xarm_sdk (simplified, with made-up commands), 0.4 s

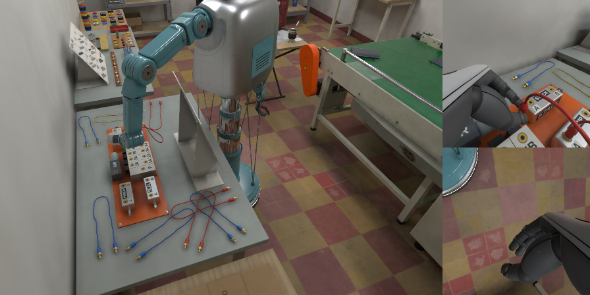R -21 -416 604, -68 -22 -70, 73 -11 -67, 25, tips 15 27 124, 21 67 125, 4 67 126. L 205 568 910, 44 -57 -70, -79 -62 1, 2, tips 12 -35 125, 17 -58 126, 7 -45 63. Base. Camera -775 1130 1795, 44 -60 -67, -80 -60 2
right.set_servo_cartesian([-21.1, -415.7, 603.9, -136.1, 13.6, 94.3])
right.set_gripper_position(221)
right.move_thumb(15.1, 26.8, 124.1)
right.move_index(21.1, 66.5, 125.2)
right.move_middle(4.2, 67.2, 125.6)
left.set_servo_cartesian([205.3, 567.7, 909.8, 179.4, -45.6, -51.4])
left.set_gripper_position(15)
left.move_thumb(11.6, -34.5, 124.5)
left.move_index(16.7, -57.7, 125.8)
left.move_middle(6.6, -44.7, 63.1)
base.move(0.0, 0.0, 0.0)

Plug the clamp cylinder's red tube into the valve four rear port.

right.set_gripper_position(224)
right.move_thumb(15.2, 26.7, 124.2)
right.move_index(21.0, 66.7, 125.3)
right.move_middle(4.2, 67.4, 125.0)
left.set_servo_cartesian([201.2, 563.4, 904.6, 179.2, -46.8, -49.9])
left.set_gripper_position(0)
left.move_thumb(14.3, -44.2, 121.7)
left.move_index(16.9, -48.8, 123.3)
left.move_middle(6.6, -44.7, 63.3)
